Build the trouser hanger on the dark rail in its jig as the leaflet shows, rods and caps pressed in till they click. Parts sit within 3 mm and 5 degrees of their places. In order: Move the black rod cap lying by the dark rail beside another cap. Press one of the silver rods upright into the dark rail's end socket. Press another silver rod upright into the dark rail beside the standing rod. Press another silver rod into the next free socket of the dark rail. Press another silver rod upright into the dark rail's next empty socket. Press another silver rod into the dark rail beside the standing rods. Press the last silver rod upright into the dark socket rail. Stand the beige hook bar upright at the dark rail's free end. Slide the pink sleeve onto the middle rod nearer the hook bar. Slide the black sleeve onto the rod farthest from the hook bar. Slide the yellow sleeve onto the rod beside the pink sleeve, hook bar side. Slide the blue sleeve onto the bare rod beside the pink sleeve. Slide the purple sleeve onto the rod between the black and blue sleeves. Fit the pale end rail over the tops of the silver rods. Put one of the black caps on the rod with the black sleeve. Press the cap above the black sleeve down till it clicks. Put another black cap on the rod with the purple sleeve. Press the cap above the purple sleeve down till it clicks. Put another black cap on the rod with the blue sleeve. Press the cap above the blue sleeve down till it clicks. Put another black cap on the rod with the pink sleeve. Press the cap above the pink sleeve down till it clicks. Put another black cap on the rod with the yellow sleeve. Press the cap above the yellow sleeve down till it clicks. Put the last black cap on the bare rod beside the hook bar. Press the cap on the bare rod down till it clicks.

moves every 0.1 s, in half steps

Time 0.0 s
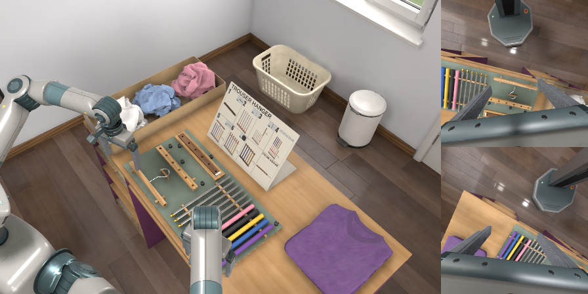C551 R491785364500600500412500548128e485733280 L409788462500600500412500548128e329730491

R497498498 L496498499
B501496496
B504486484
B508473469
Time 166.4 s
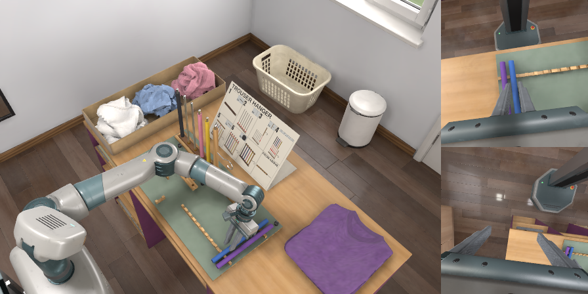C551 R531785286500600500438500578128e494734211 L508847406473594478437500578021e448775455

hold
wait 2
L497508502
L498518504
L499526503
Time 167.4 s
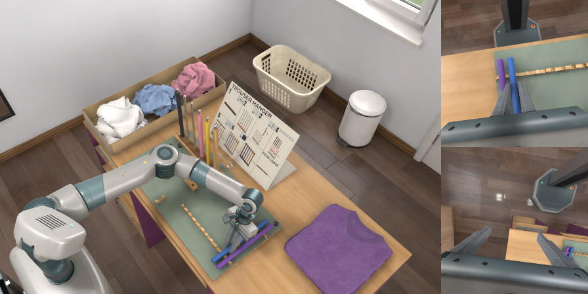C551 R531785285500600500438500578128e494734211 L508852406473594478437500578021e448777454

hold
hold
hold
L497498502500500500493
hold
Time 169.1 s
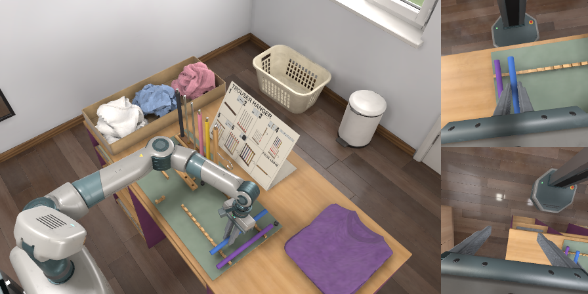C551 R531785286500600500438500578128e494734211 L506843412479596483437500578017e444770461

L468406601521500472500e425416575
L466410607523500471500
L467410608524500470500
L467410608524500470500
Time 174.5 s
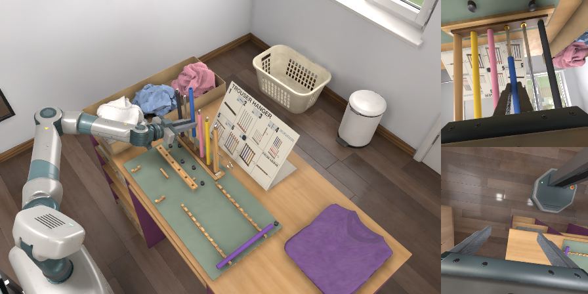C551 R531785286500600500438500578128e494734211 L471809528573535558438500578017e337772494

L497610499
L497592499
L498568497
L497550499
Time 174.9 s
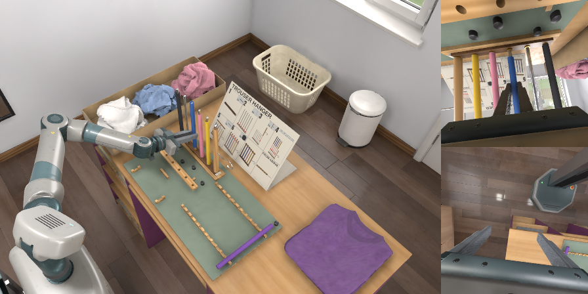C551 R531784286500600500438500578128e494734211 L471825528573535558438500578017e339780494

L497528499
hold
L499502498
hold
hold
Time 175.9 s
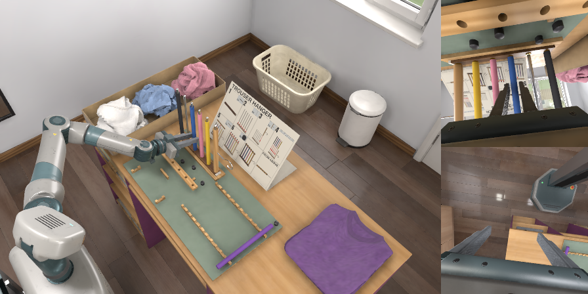C551 R531784286500600500438500578128e494734211 L471830528573535558438500578026e340782494

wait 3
L481496488e487492498
L466494469e476490495
L456494438496500505500e469484494
L460496410491500512500
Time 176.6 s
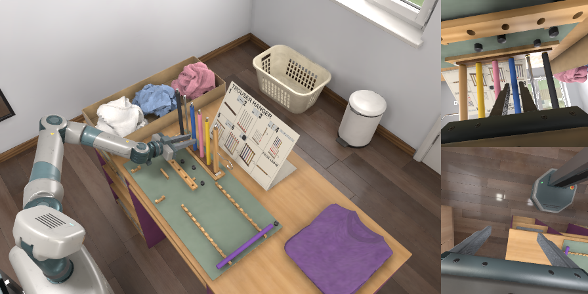C551 R531784286500600500438500578128e494734211 L467830524573536558438500578026e336780493

L490504389482500522500
L522514377476500530500
L546520370471500537500e617478523
L557520366470502540495e644470522
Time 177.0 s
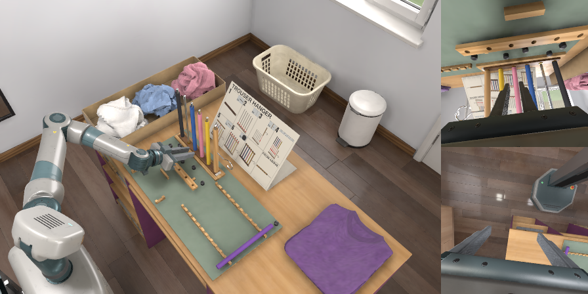C551 R531784286500600500438500578128e494734211 L468831505567553553437501578026e344778495

L557518366468502541500
L556518367468500541500
L554516368468500541500
L553516366470500540500e666470484
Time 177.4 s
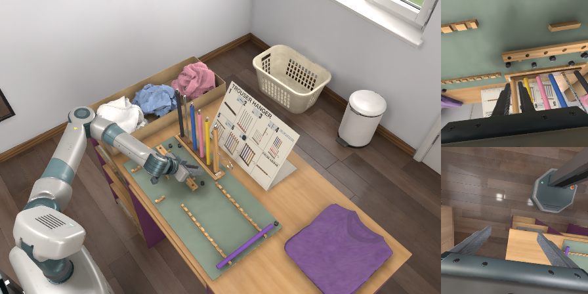C551 R531784286500600500438500578128e494734211 L478835483552575541437501578021e370773497

L553514366470500540500
L553514366469500538500
L553514366469500538500
L552512365469502538500
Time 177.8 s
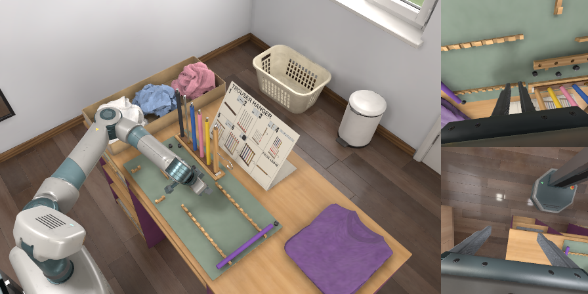C551 R531785285500600500438500578128e494734211 L488838460533591526437500578021e396770492

L552510365469502538500e644496437
L550510366469500538500e639500428
L550510366469500538500e633506422
Re499498503 L550510366469500538500e625514413
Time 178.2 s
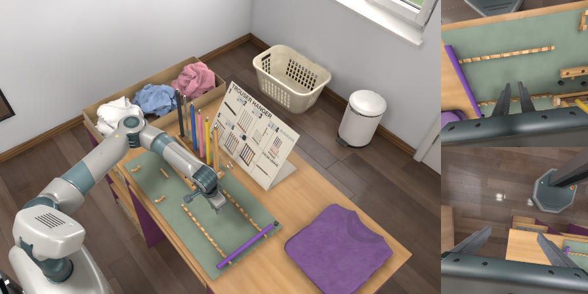C551 R531784285500600500438500578128e494734211 L497840438511599509437500578021e420769481

L551508367468500537500
L553502366468500537500
L551508367469500538500
L549512371470500536500
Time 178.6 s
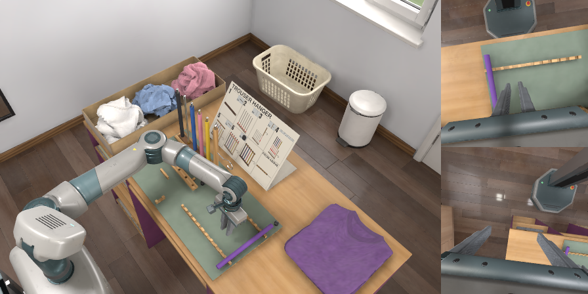C551 R531785286500600500438500578128e494733211 L506841416488599491437500578021e440773464

L540524392476500530500
L529534421482500522500
L516530454
L505516481495500503500
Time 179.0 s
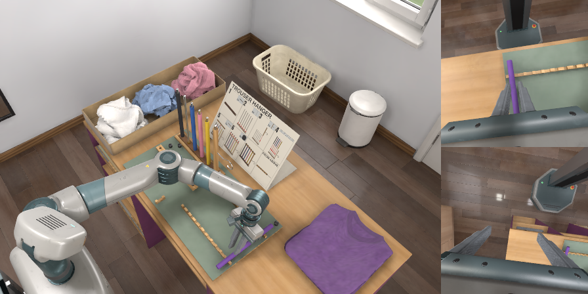C551 R531785285500600500438500578128e494733211 L513846400473594479437499578021e452780449

hold
hold
hold
hold
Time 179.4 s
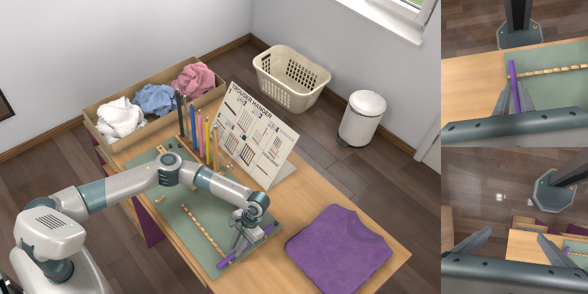C551 R531785286500600500438500578128e494733211 L513847400473594478438500578021e452781448

hold
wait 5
L497498502
hold
hold
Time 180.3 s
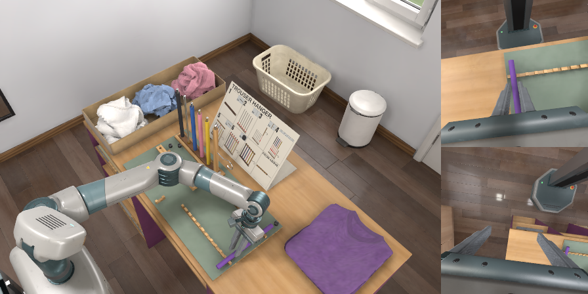C551 R531785285500600500438500578128e494733211 L513847400473594478437500578021e452780448

hold
L497508499
L497518499
L497524499
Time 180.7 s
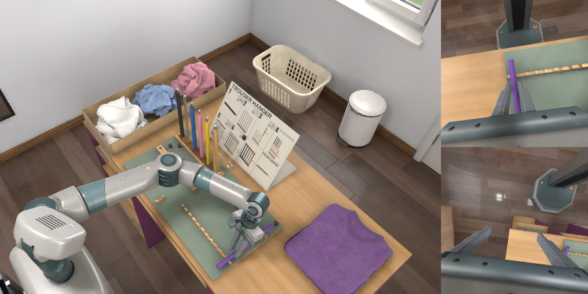C551 R531785285500600500438500578128e494733211 L513849400473594478438500578021e452781448

L497526499e506510490
L497524499500498500500
L497524499
L498516501
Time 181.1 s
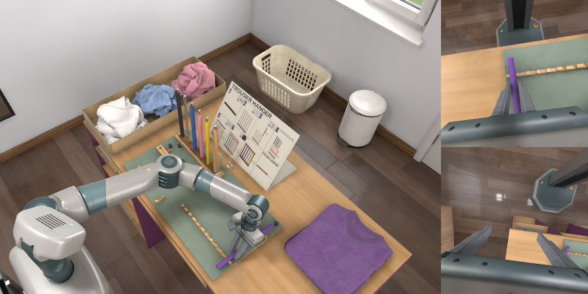C551 R531785285500600500438500578128e494733211 L513853400473594478437500578021e452783448

hold
hold
L497498499
L497498499500500500493
hold
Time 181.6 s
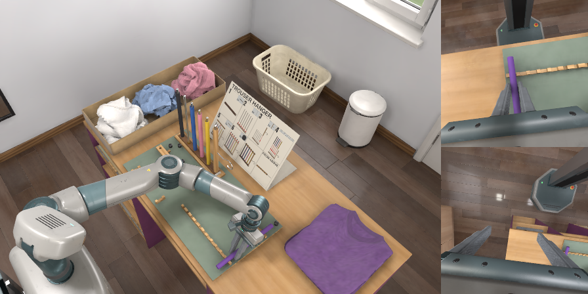C551 R531785285500600500438500578128e494733211 L513854400473594478437500578016e452784447

hold
hold
L497498499500500500497
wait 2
L495468507501500497500
L490440519504500495500
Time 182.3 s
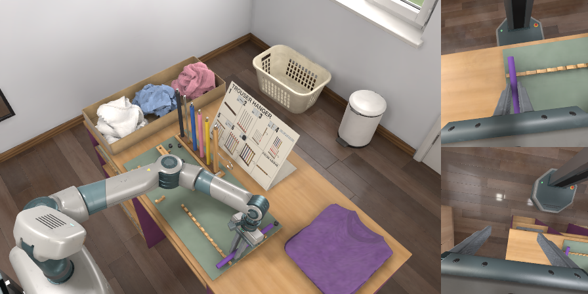C551 R531785285500600500438500578128e494733211 L513852400474594478437500578017e452783448

L481416548509500488500
L470410577515500482500
L462410600518500476500e433426593
L458412609521500472500e423424595
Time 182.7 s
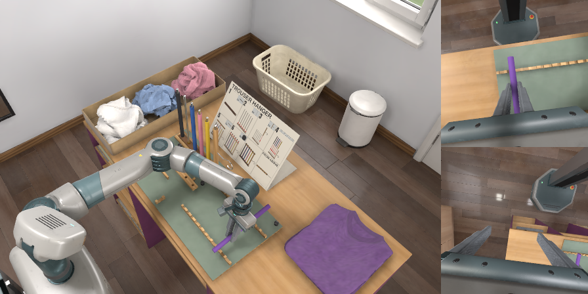C551 R531785285500600500438500578128e494733211 L509839410483597485437500578017e445774459

L458416613521500472500
L458416613522500474500
L458416613524500473500
L458414613524500473500
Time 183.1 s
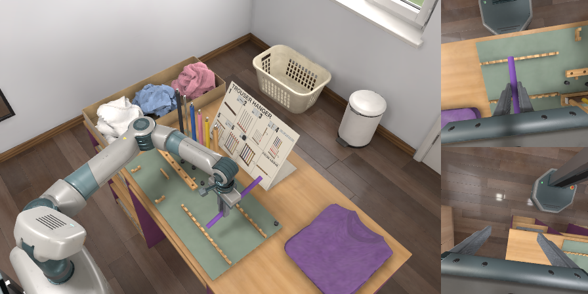C551 R531785285500600500438500578128e494734211 L502823432501600500437501578017e430762474

L459414613524500473500
L458414613524500473500
L457414614524500473500
L457414614523500471500e394458549
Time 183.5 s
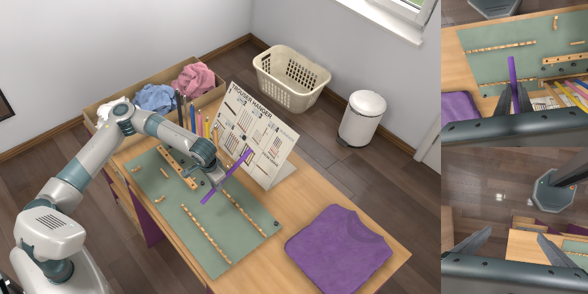C551 R531785286500600500438500578128e494734211 L495809451517598513437500578017e413754484

L458414616523500471500e391462543
L458414616523500471500e393470538
L458414616523500471500e388476534
L458414616524500470500
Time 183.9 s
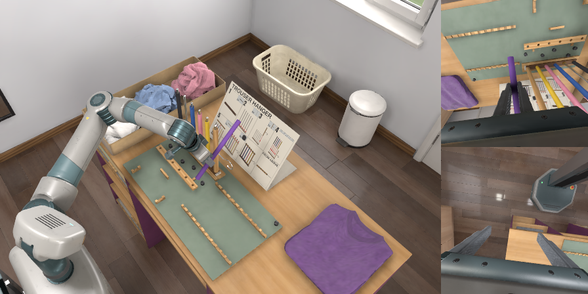C551 R531785286500600500438500578128e494734211 L489795470533591526437501578017e394748491

L456416617524500470500
L455416615524500470500
L454416618524500470500
L454416618524500470500
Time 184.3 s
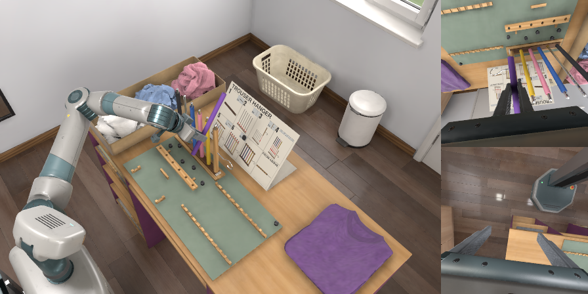C551 R531785286500600500438500578128e494734211 L482783487546581536438501578017e374748495

L454416618524500470500e391508507
L454416618524498470500e394510503
L454416618526498469500
L452418617526498469500
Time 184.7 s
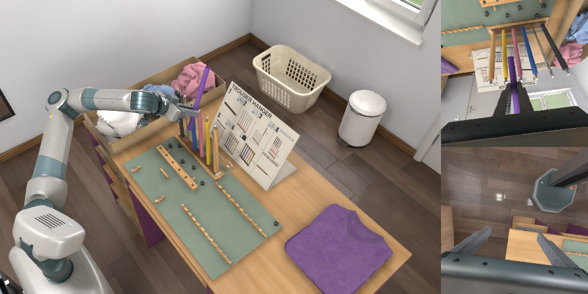C551 R531784286500600500438500578128e494734211 L474767510560564548438500578017e356749496

L452418617526500469500
L452418617524500470500
L452418614523500468500
L455428606523500471500
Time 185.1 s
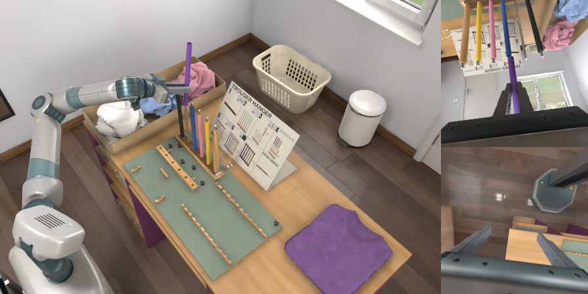C551 R531784286500600500438500578128e494734211 L467754529570545555438501578017e342754494

L465460580519500477500e446520489
L476494551513500486500e458516491
L486512524507498492500
hold
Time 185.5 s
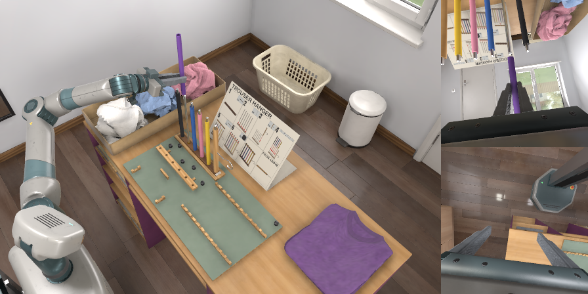C551 R531784286500600500438500578128e494733211 L463753538573535558438500578017e333757493

L498502501
L499498498500500500500
hold
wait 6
L498502497
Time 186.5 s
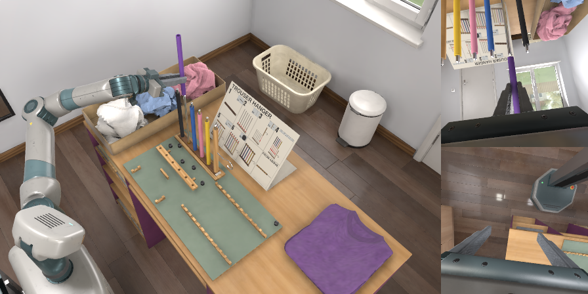C551 R531784286500600500438500578128e494733211 L463753538573535558438500578017e333757493

L498508497
L498520497
L499532498
L499552498
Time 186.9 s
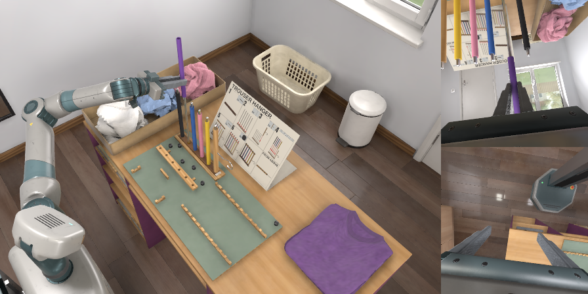C551 R531784286500600500438500578128e494733211 L463757538573535558438500578017e333758493

L499570498
L499592498
L497612499
L497624499
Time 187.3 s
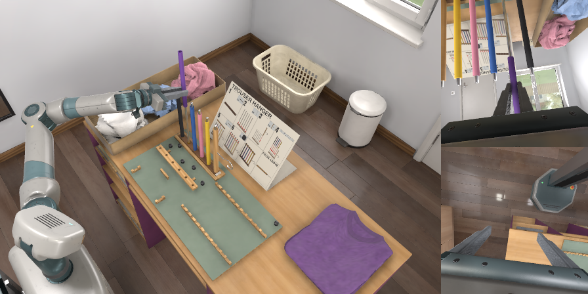C551 R531784286500600500438500578128e494733211 L463770538573535558438500578017e330763492

L497630499
L496632498e489536497
L498632497e499536498
L498632497e502538499
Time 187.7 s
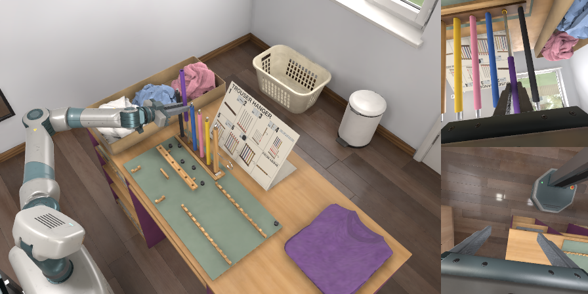C551 R531785286500600500438500578128e494734211 L463795538573535559438500578017e328770491

L499630498e504540500
L499630498
L497626499
L496614498
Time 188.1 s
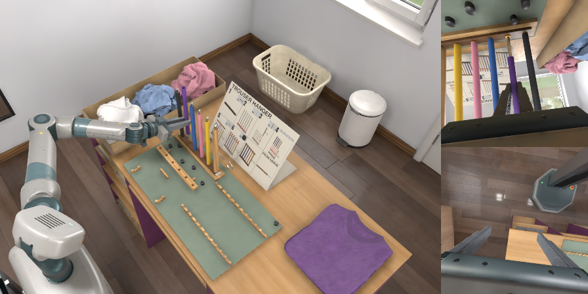C551 R531784286500600500438500578128e494734211 L463814538573535558438500578017e330777491

L496594498
L497568499
L499548498
L499528498
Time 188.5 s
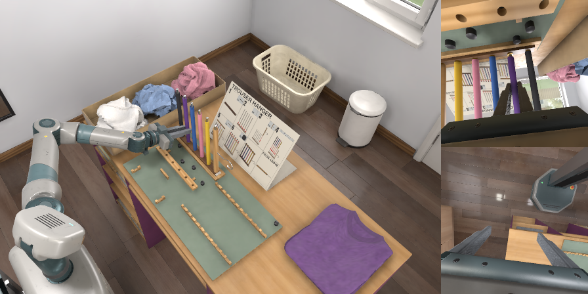C551 R531784286500600500438500578128e494734211 L463829538573535558438500578017e331783491

hold
hold
hold
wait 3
L497498499500500500510
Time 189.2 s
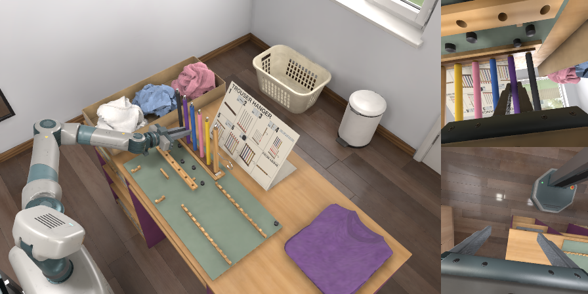C551 R531784286500600500438500578128e494734211 L463830538573535558438500578017e331784491

L497498499500500500509
hold
L499498498
hold
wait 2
